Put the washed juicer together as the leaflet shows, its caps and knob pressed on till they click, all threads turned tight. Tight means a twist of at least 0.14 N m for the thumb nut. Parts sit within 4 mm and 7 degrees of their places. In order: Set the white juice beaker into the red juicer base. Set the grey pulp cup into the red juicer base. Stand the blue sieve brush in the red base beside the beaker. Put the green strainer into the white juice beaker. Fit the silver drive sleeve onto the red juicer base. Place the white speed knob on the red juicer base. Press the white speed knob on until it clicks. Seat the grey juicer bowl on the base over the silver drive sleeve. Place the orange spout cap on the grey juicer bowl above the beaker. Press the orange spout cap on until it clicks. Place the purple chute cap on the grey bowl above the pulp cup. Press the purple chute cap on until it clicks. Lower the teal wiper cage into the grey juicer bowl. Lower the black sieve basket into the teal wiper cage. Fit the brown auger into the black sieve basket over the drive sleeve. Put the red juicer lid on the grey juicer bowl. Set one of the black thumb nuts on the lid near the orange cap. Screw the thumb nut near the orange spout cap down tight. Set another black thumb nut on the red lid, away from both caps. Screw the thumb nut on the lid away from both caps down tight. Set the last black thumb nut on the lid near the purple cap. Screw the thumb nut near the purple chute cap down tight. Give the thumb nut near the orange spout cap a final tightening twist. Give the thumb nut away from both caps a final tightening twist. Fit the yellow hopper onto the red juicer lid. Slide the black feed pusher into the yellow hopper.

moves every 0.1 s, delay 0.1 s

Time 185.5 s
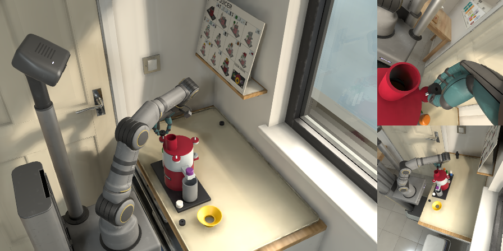C538 R474732533501600499401501488020t514523604i518556606m504555605e457685474

R502510500
R501507499
hold
R501501499
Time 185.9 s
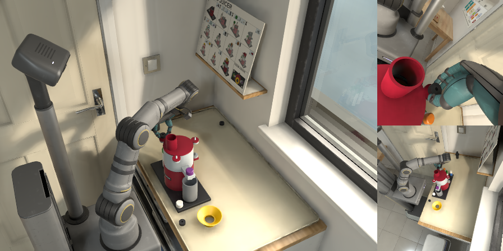C538 R475735533502600497401501488020t514523604i518556606m504555605e457685475

hold
hold
R501500499500511500500t500508499i499493498
R501500499500524500500
R501501498500542500500t500509498
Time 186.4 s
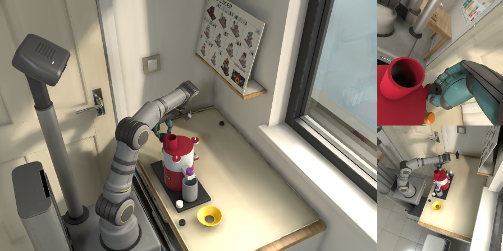C538 R475735533502600497400501495020t513523604i518556605m504555605e457685474

R500501498501556500500i500492498
R500502498502564500500t502510497m500498499
R499502499502567500500t503512497i500491498m500497499
R499503499502567500500t504513497
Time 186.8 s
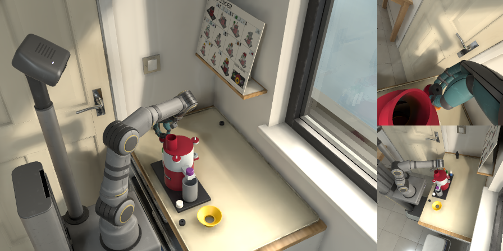C538 R475735533500600497414502550020t511522604i518555605m504555605e450680462

R499503500501567500500
R499504500501567499500
R499504500500567499500
R499503500500566499500
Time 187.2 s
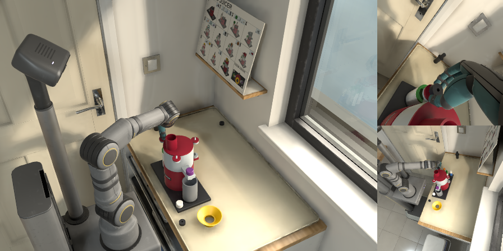C538 R474735533499600499480501598019t512523604i518554605m504555604e438677445

R499503501500565499500
R500503501500565499500e467505508
R500503501500566499500
R501503501500567499500
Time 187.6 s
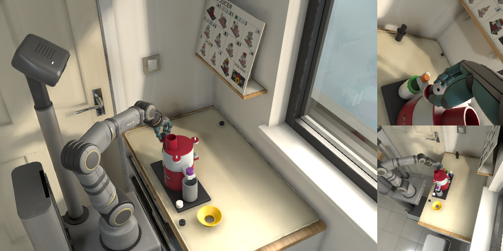C538 R474736533499600500565501576019t512523604i518555605m504555605e425679441

R501503501499567499500
R501503500499556500500t505512497i499491497m500496499
R501503500500543500500
R501503500500533500500
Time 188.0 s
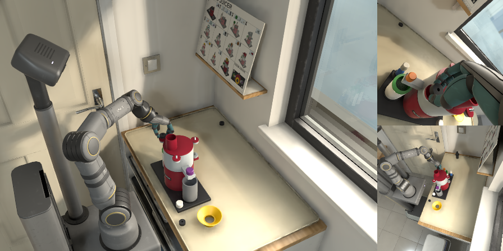C538 R474736533500600500600500510019t512523604i518555605m504555605e423679453

R500501500500530500500e518500522
R501501500500526500500
R500502500500517500500
hold
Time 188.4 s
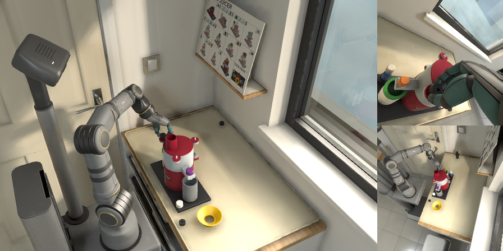C538 R475736533501600500597499474019t513523604i518554605m503554604e429679460

hold
hold
R500502500499498501500t502508498i500494498m500498499
R500502500499496501500t501502500i500499500m500499500
R500501500500488501500t500499500i500501500m500501500e512495486
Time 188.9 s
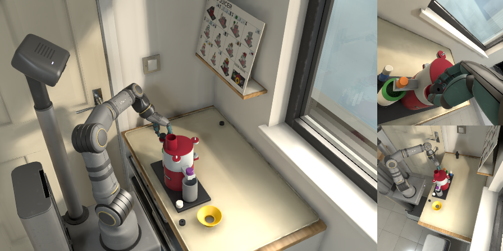C538 R475736533501600500596499471019t513523604i518555605m503554604e427680463

R500502500500478501500t500498500i500501500m500502500e508494478
R500502500499464501500t500498500i500502500m500502500e485499473
R500500499499452500500t500498500i500502500m500503500
R500497499500443500500t500498500i500502500
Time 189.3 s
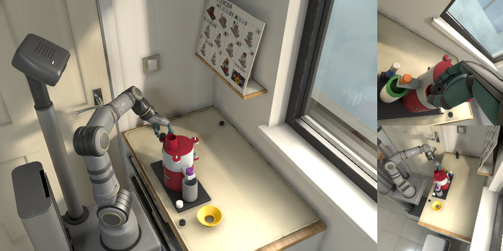C538 R475736533500600500599500488022t513521604i518557605m503556605e428679457

R501496498501437500500
R502496499501434500500m500501500
R502497499501434500500
R503498499500434500500
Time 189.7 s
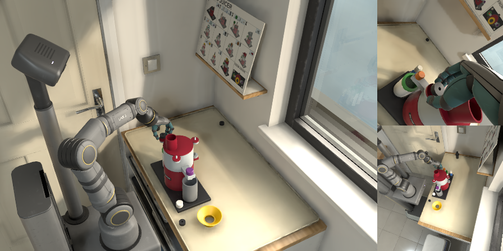C538 R474736533499600499577501564027t513519604i518559605m503559605e423680443

R503499499500434500500m500499500
R503499499500432500500i500501500m500500501
R502499500501432500500
R502499500502431500500m500501500
